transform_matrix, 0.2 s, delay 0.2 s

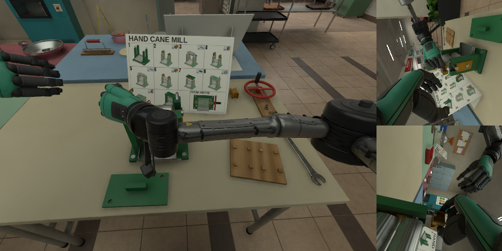R 493 141 1015, 92 4 -39, 4 98 19, 7, tips 3 36 120, 16 70 125, 6 45 63, -10 43 56, -22 42 51. L 469 303 1082, 80 -16 -57, 19 98 0, 47, tips 15 -16 125, 21 -78 125, 4 -78 125, -12 -78 122, -28 -80 109. Base. Head -3 40. Camera 139 -4 1295, 68 -4 -74, -5 -100 1
right matrix: -0.391 0.040 0.920 0.493 0.189 0.981 0.038 0.141 -0.901 0.188 -0.391 1.015; gripper: 0.007; thumb: 0.003 0.036 0.120; index: 0.016 0.070 0.125; middle: 0.006 0.045 0.063; ring: -0.010 0.043 0.056; little: -0.022 0.042 0.051
left matrix: -0.563 0.192 0.804 0.469 0.111 0.981 -0.157 0.303 -0.819 0.001 -0.574 1.082; gripper: 0.047; thumb: 0.015 -0.016 0.125; index: 0.021 -0.078 0.125; middle: 0.004 -0.078 0.125; ring: -0.012 -0.078 0.122; little: -0.028 -0.080 0.109
base: 0.000 0.000 0.000
head: -0.050 0.700

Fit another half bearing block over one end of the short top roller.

right matrix: -0.356 0.008 0.935 0.492 0.219 0.973 0.075 0.141 -0.909 0.232 -0.348 0.997; gripper: 0.000; thumb: 0.018 0.073 0.100; index: 0.026 0.017 0.094; middle: 0.007 0.045 0.063; ring: -0.010 0.043 0.055; little: -0.021 0.041 0.051
left matrix: -0.562 0.192 0.804 0.469 0.111 0.981 -0.157 0.303 -0.819 0.001 -0.573 1.082; little: -0.027 -0.080 0.109
